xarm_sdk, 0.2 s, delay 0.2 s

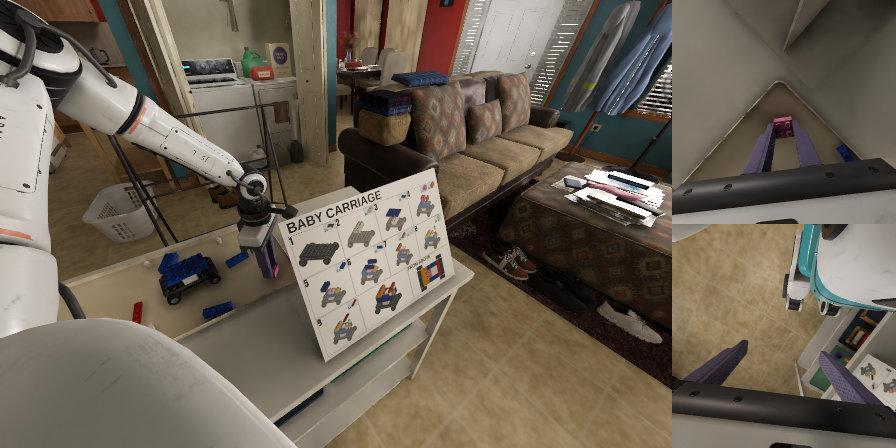R 243 -185 285, 0 0 -100, 0 100 0, 128. L 400 447 37, 1 0 -100, -86 -51 0, 30. Base. Head 35 38. Camera 141 50 530, 65 45 -62, 57 -82 0
right.set_servo_cartesian([242.6, -184.6, 285.0, 179.9, 0.0, 180.0])
right.set_gripper_position(850)
left.set_servo_cartesian([399.8, 447.1, 37.2, -179.7, -0.2, -59.5])
left.set_gripper_position(201)
base.move(0.0, 0.0, 0.0)
head.move(35.0, 38.0)

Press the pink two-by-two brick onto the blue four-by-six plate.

right.set_servo_cartesian([242.2, -184.7, 285.1, 179.9, 0.0, 180.0])
left.set_servo_cartesian([357.0, 500.7, 85.3, -180.0, -0.1, -44.3])
left.set_gripper_position(0)
base.move(-0.2, 0.0, 0.0)
